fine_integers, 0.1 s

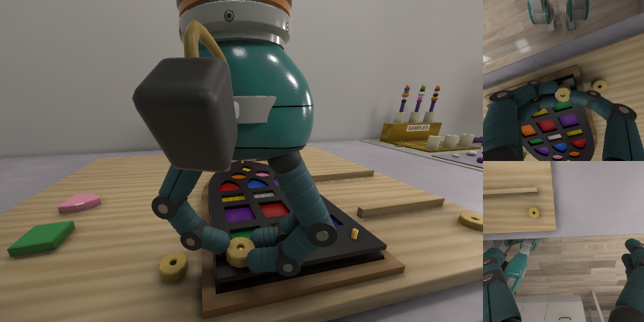R 360 -339 932, 0 1 -100, 27 -96 -1, 126, tips 0 -94 133, 12 93 134, -12 93 134. L 312 13 861, 0 -1 -100, 12 99 -1, 15, tips 0 17 129, 12 -15 130, -12 -15 131. Base. Camera 193 5 981, 95 5 -31, 6 -100 0
35994,-33858,93193,-31063,-4288,-35,12610,0,-9371,13289,1152,9264,13420,-1151,9290,13406,31212,1335,86105,1918,31300,-190,1483,0,1690,12905,1152,-1511,13045,-1151,-1496,13074,0,0,0

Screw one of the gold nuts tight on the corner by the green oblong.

35982,-33866,93167,-31063,-4291,-36,12610,0,-9314,13250,1151,9297,13399,-1152,9308,13388,31214,1334,86205,1372,31327,-189,1251,0,1790,12905,1152,-1411,13045,-1152,-1396,13074,-7,-20,1
